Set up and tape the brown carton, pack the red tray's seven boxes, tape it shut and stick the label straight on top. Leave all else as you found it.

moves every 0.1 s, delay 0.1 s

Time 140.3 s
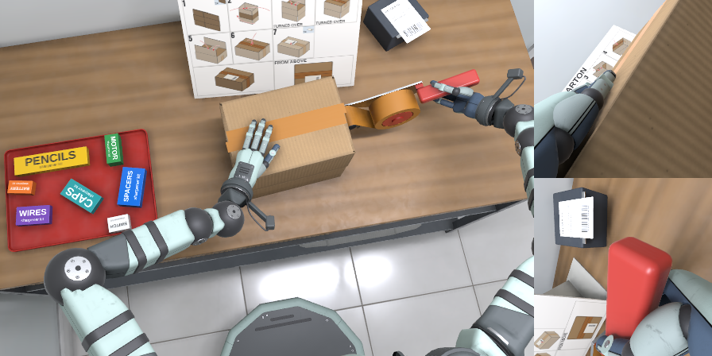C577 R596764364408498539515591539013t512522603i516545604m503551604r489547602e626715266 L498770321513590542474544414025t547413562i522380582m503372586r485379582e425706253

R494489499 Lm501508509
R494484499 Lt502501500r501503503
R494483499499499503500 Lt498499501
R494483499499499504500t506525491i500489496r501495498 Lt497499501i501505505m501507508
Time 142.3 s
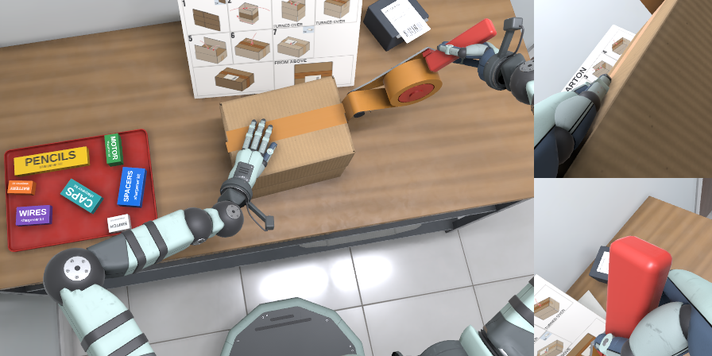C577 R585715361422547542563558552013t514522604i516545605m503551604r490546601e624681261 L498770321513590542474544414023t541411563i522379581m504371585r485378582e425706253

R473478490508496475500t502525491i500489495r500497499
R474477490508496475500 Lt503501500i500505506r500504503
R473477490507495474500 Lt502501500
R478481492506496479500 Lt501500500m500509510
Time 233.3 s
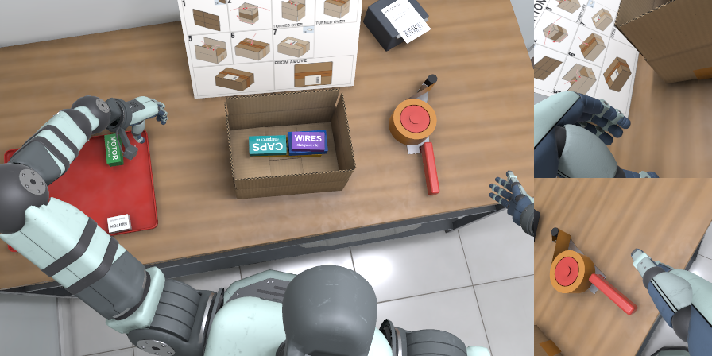C577 R612753303419536546553578533024t546587562i522620582m504627588r485621582e639718206 L439762336500599485437489423050t513492604i517429606m503429605r490429602e417664275

L462525501503524501500
L462525500503523501500
L463525500503521500500
L464527501503519499500
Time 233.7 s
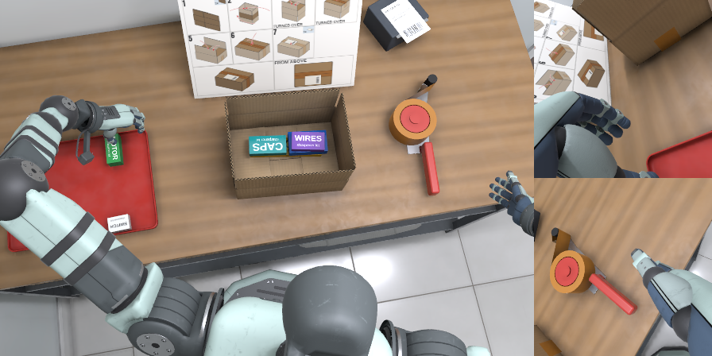C577 R612753303419536546553578533024t546587562i522620582m504627588r485621582e639718206 L421774337495600492413492452050t513492604i517429606m503429605r490429602e411676281

L464528501503519499500
L466527500503517500500
L478516499502510500500
hold
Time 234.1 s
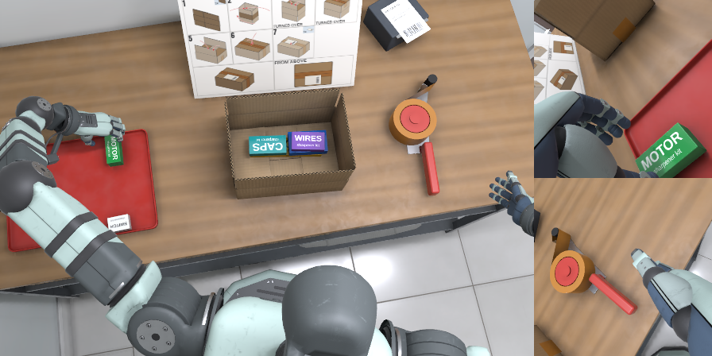C577 R612753303419536546554578533024t546587562i522620582m504627588r485621582e639718206 L406786338495600498403495478050t513492604i517429606m503429605r490429602e407695285

hold
hold
hold
hold
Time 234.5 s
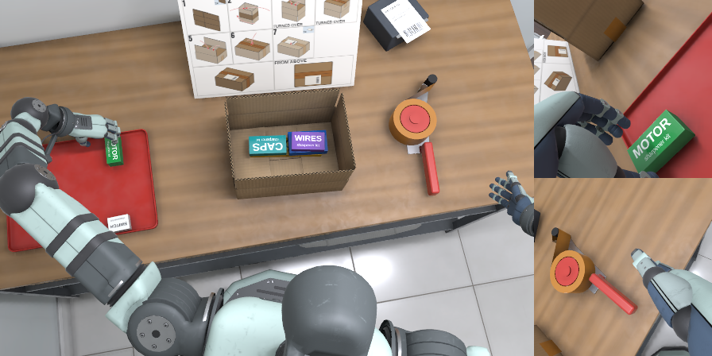C577 R612753303419536546554578533024t546587562i522620582m504627588r485621582e639718206 L404787338495600499402495481050t513492604i517429606m503429605r490429602e406698285

L508516497500502500500
L515530495500504500500
L511528496
L504519498501501500500
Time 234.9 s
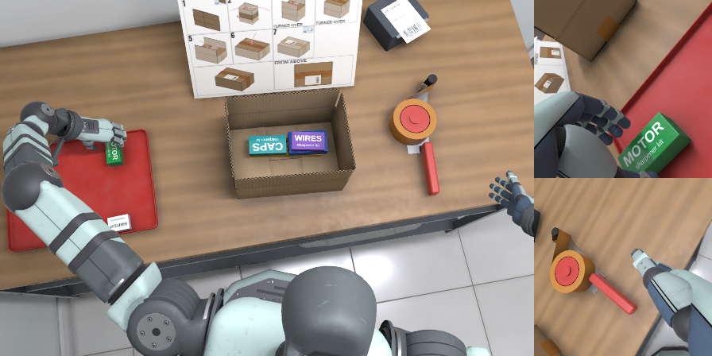C577 R612753303419536546554578533024t546587562i522620582m504628588r485621582e639718206 L407794337495600499401495484050t513492604i517429606m503429605r490429602e407701287

L500516498
L499514498
Rm500501498 L500508499
hold
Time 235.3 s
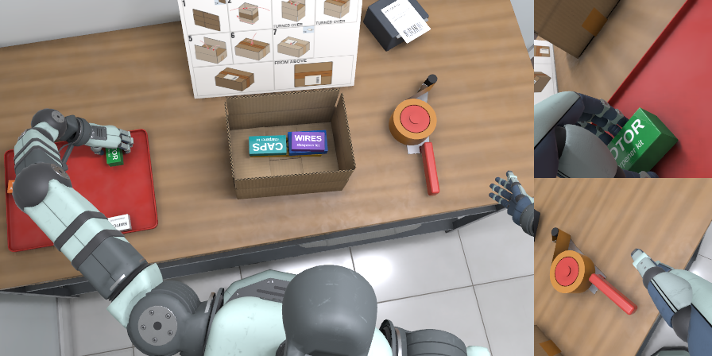C577 R612753303419536546554578533024t546587562i522620582m504628587r485621582e639718206 L408801337495600500401495485050t513492604i517429606m503429605r490429602e408707288

Rm500502497
Rm500502497 L500499499t500498500m500502500r500502500
Lt500495500i500504500m500505500r500505500
Lt500491500i500507500m500509500r500508500
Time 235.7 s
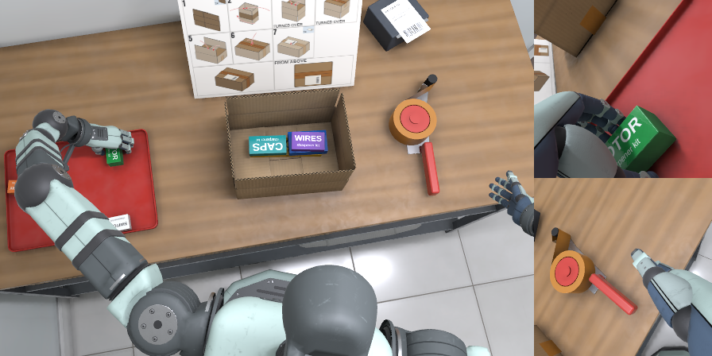C577 R612753303419536546553578533024t546587562i522620582m504627589r485621582e639718206 L408802337495600500401495485049t513492604i517429606m503430606r490429602e408708288

Lt500489500i500510500m500511500r500510500
Lt500489500i500511500m500511500r500511500
Lt500494500i500506500m500506500r500505500
Lt500500499i500502499m500502499r500501500
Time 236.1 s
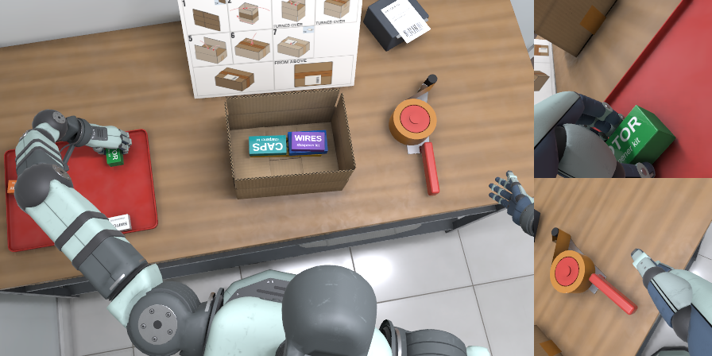C577 R612753303419536546554578533024t546587562i522620582m504626589r485621582e639718206 L408802337495600500401495485031t513483605i517440606m503440606r490441603e408708288

Lt500493498i500503498m500502498r500501499
Lt501487497i500506498m500503498r500502499
Lt501484497i500507499m500504499
hold
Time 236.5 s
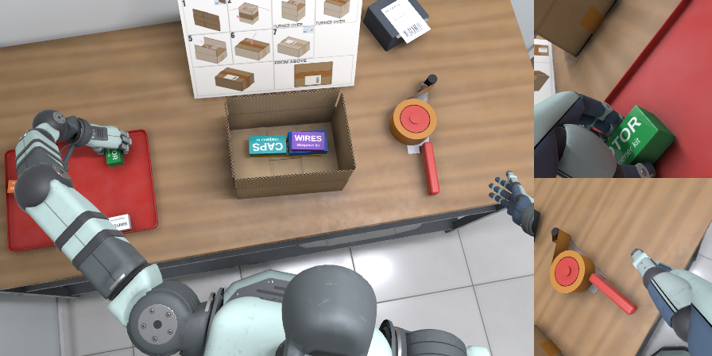C577 R612753303419536546554578533024t546587562i522620582m504626589r485621582e639718206 L408802337495600500401495485030t513483604i517440605m503441605r490441602e408708288

hold
Lt500486497
Li500508498m500505498
hold
L501498499
L502489499
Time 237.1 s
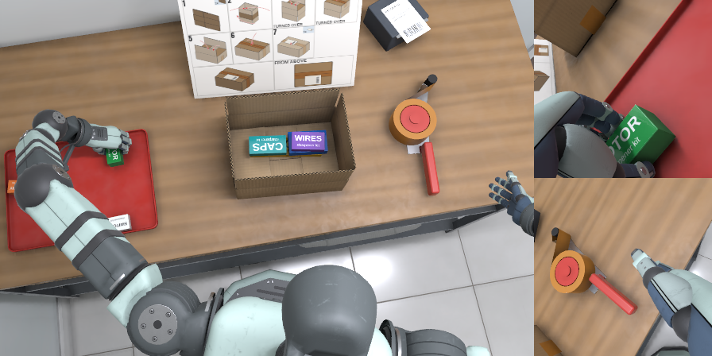C577 R612753303419536546554578533024t546587562i522620582m504626589r485621582e639718206 L408802337495600500401495485029t513482604i518440605m503441605r489441602e408708288

L504478499
L504472499
L507471499500498500500
L519464499499489501500
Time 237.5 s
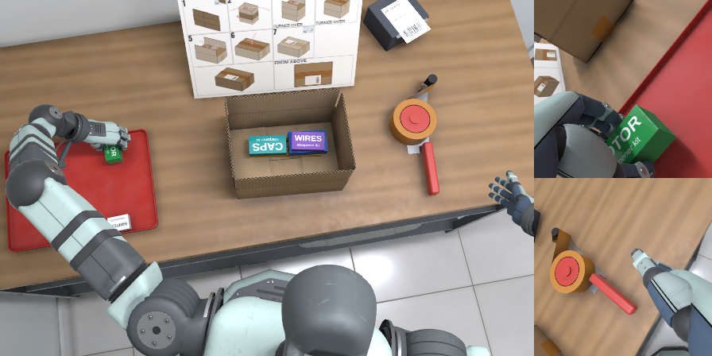C577 R612753303419536546554578533024t546587562i522620582m504626589r485621582e639718206 L409794337495600500401495484029t513482604i518440605m503441605r489441602e408701288

L531455500499478502500
L536449499499473502500
L538450498499472502500
L541459498499473502500
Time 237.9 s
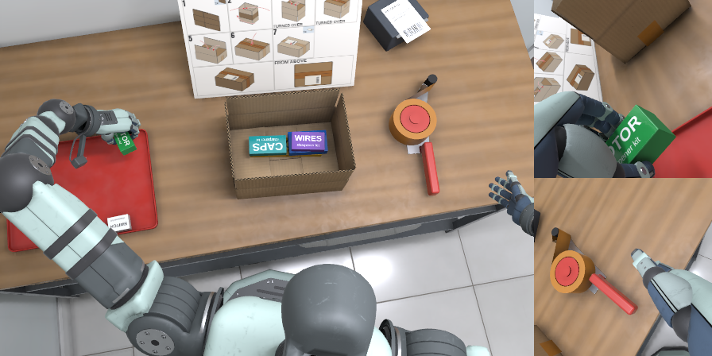C577 R612753303419536546554578533024t546587562i522620582m504627589r485621582e639718206 L422775337493600496412492454029t513482604i518440605m503441605r489441602e412678283

L545468499499474502500
L546472500499474501500
L547473500499474501500t499486497
L547475499498474501500
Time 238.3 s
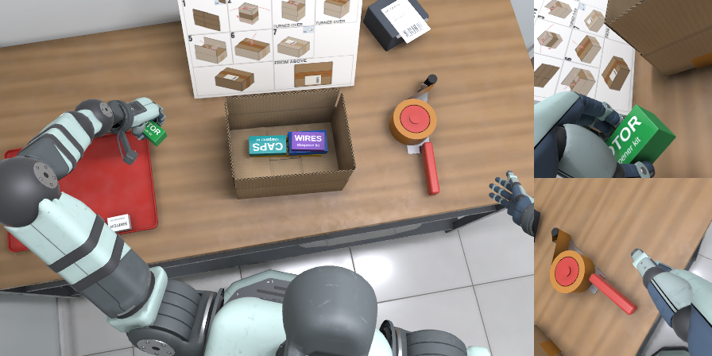C577 R612753303419536546553578533024t546587562i522620582m504627589r485621582e639718206 L438763337492599492433489427029t513482604i518440605m503441605r489441602e422660277

L547476499498475501500
L547477500499475500500
L548479500499476500500
L549487501499481500500e542490503
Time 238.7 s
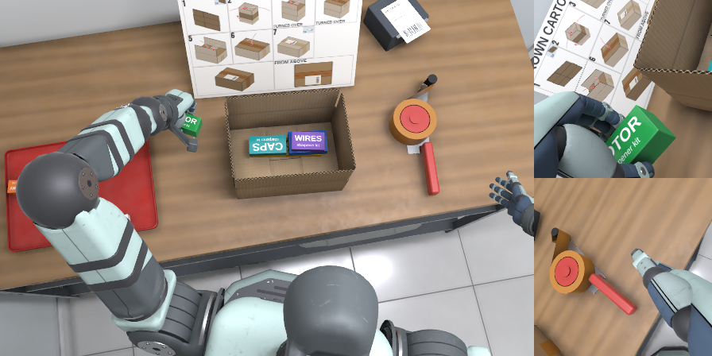C577 R612753303419536546553578533024t546587562i522620582m504627589r485621582e639718206 L458753337494599487465486407029t513482604i518440605m503441605r489441602e438649275

L551494502499487499500e539498508
L551497503499490499500e540501509
L551497504499490499500
L552498503500490499500
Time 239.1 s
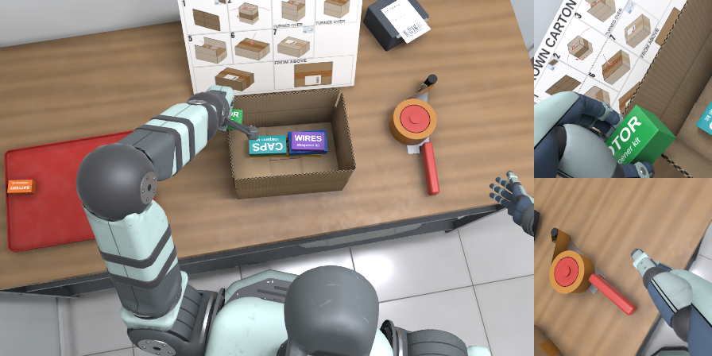C577 R612753303419536546553578533024t546587562i522620582m504627588r485621582e639718206 L483749338498599484488483402029t513482604i518440605m503441605r489441602e456647277

L550501502500491500500
L539515502500495500500
L525533501
L510548501
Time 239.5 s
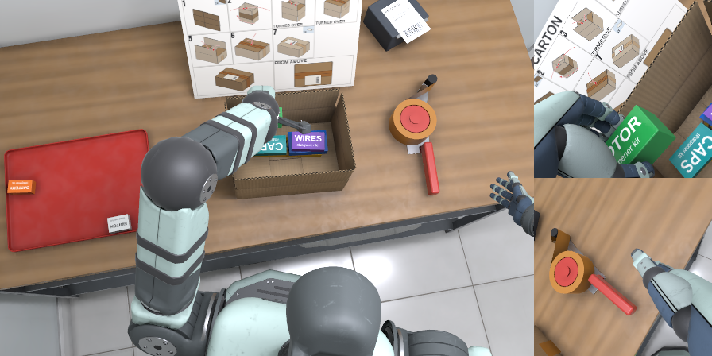C577 R613753303419536546553578533024t546587562i522620582m504627588r485621582e639718206 L502754339499599483499483401029t513482604i518440605m503441605r489441602e473650280

L501557500
L498561500
L498558499
L499542498
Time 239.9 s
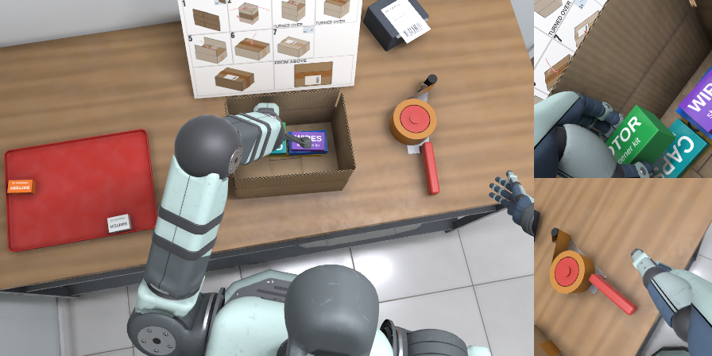C577 R612753303419536546554578533024t546587562i522620582m504627588r485621582e639718206 L504778340499598483498483402029t513482604i518440605m503441605r489441602e481664293

Rm500502497 L499525498
L498516499
L498515499
L499509500
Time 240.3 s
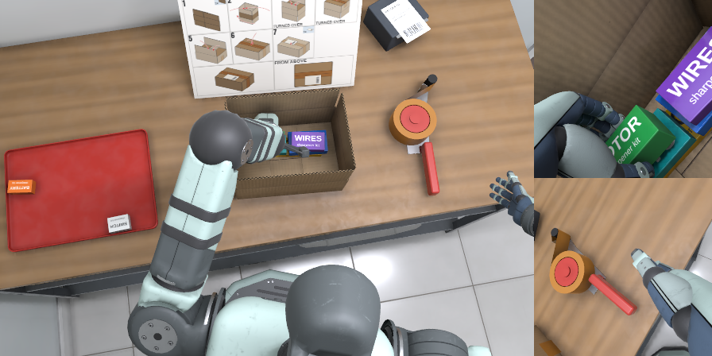C577 R612753303419536546553578533024t546587562i522620582m504627588r485621582e639718206 L504789339500599483498483401029t513482604i518440605m503441605r489441602e484675299

L499503500
L499499499
hold
hold
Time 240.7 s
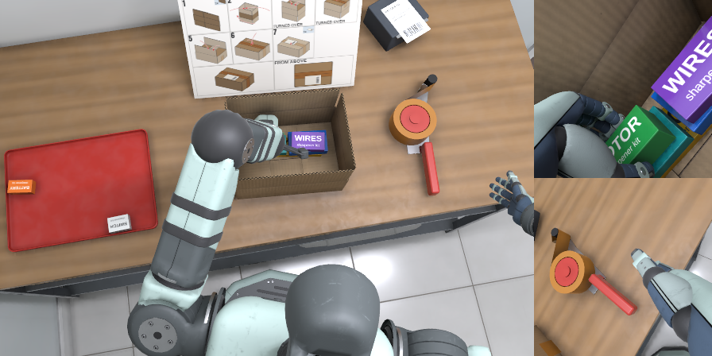C577 R612753303419536546553578533024t546587562i522620582m504627589r485621582e639718206 L504792339500599483498483401029t513482604i518440605m503441605r489441602e484677300

hold
hold
L498499499
hold
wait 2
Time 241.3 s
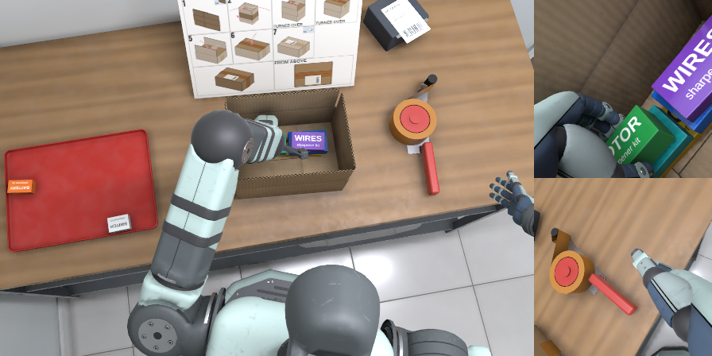C577 R612753303419536546553578533024t546587562i522620582m504627589r485621582e639718206 L504792339500599483498483401029t513482604i518440605m503441605r489441602e484677300

Lt499493499i500504500m500502500r500501500
Lt500499500i500501500m500501500r500501500
Lt500501500i500499500m500499500r500499500
hold
Lt500501500i500499500m500499500r500498500
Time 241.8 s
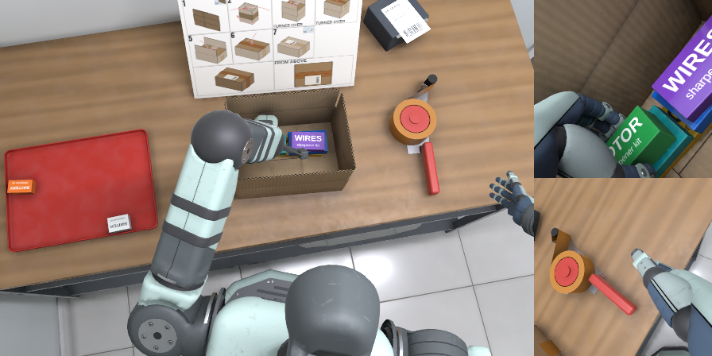C577 R612753303419536546553578533024t546587562i522620582m504627589r485621582e639718206 L504792339500599483498483401032t513484605i518439605m503440606r489440602e484677300

Li500499500m500498500r500498500
Lt500504500i500495500m500495500r500495500
Lt500506500i500494500m500493500r500492500
Lt500504500
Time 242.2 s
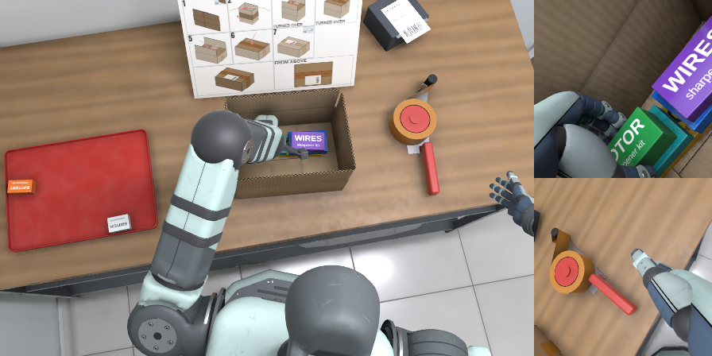C577 R612753303419536546553578533024t546587562i522620582m504627588r485621582e639718206 L504792339500599483498483401038t513487605i518436605m503436606r489437602e484677300

Li500497500
Lr500499500
hold
L499489499
L499471499
